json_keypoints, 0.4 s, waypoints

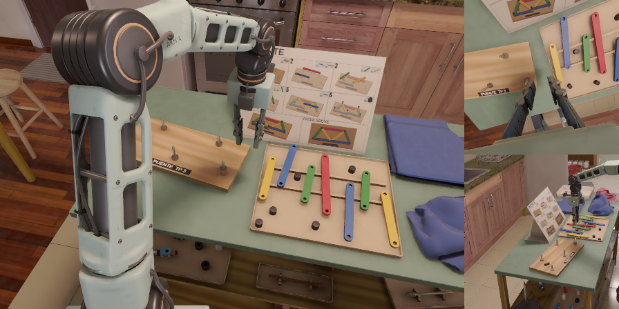R 492 -190 162, 0 1 -100, -28 -96 0, 33. Base. Camera -128 -148 748, 69 0 -72, 0 -100 0
{"arm": {"points": [493.0, -190.6, 281.7, 500.0, -164.5, 161.8, 485.0, -215.4, 161.6]}, "base": [0.0, 0.0, 0.000]}

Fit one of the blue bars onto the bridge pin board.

{"arm": {"points": [528.9, -304.4, 217.6, 538.3, -279.8, 97.6, 519.7, -329.6, 97.7]}, "base": [-0.1, -0.1, 0.000]}
